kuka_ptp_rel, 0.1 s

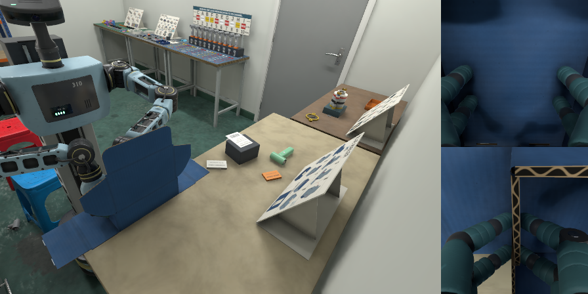R joints 83 37 -93 107 68 -81 -16, 484 -99 834, 26 0 -97, 2 100 1, 1, tips 19 -7 130, 19 10 130, -19 5 125, -19 -8 126. L joints 82 14 -93 80 84 -84 -116, 485 9 816, 0 0 -100, 100 -4 0, 85, tips 18 51 131, 19 -50 131, -19 -50 131, -19 52 131. Torso joints 619. Base. Camera 1045 -247 1460, -50 64 -58, 75 65 7

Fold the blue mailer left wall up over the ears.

R: PTP_REL {A1 0.02, A2 0.03, A3 0.01, A4 0.10, A5 -0.02, A6 -0.03, A7 0.06}
R: GRIP(0.0)
R: SET_thumb({thumb_x 0.1, thumb_y 1.3, thumb_z -0.3})
L: PTP_REL {A1 0.02, A2 0.05, A3 0.00, A4 0.13, A5 -0.02, A6 -0.01, A7 0.08}
L: GRIP(82.5)
L: SET_index({index_x 0.0, index_y -1.2, index_z -0.2})
L: SET_middle({middle_x 0.0, middle_y -1.0, middle_z 0.5})
